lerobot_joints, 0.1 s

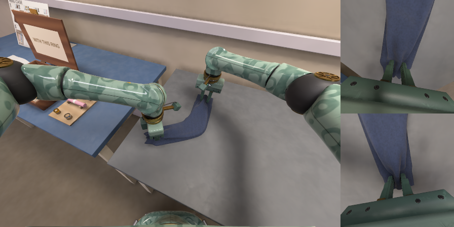R joints 91 19 -93 55 115 -96 -93, 632 -173 20, 0 0 -100, 36 93 0, 20. L joints 99 21 -107 107 108 -87 35, 431 55 19, 0 0 -100, -98 -22 0, 20. Torso joints 258. Base. Head 0 52. Camera 175 0 486, 62 0 -79, 0 -100 0
{"right_j1.pos": 91.0, "right_j2.pos": 19.4, "right_j3.pos": -92.6, "right_j4.pos": 55.3, "right_j5.pos": 114.6, "right_j6.pos": -95.6, "right_j7.pos": -93.5, "right_grip.pos": 19, "left_j1.pos": 98.5, "left_j2.pos": 21.0, "left_j3.pos": -107.5, "left_j4.pos": 106.8, "left_j5.pos": 107.7, "left_j6.pos": -87.1, "left_j7.pos": 35.2, "left_grip.pos": 18, "t1.pos": 258.4, "forward.pos": 0.0, "left.pos": 0.0, "turn_left.pos": 0.0, "pan.pos": 0.0, "tilt.pos": 51.9}

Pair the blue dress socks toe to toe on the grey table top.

{"right_j1.pos": 91.0, "right_j2.pos": 19.3, "right_j3.pos": -92.6, "right_j4.pos": 55.0, "right_j5.pos": 114.7, "right_j6.pos": -95.7, "right_j7.pos": -93.6, "right_grip.pos": 37, "left_j1.pos": 98.6, "left_j2.pos": 21.0, "left_j3.pos": -107.4, "left_j4.pos": 106.7, "left_j5.pos": 107.8, "left_j6.pos": -87.2, "left_j7.pos": 35.1, "left_grip.pos": 36, "t1.pos": 258.4, "forward.pos": 0.1, "left.pos": -0.1, "turn_left.pos": 0.0, "pan.pos": 0.1, "tilt.pos": 52.0}
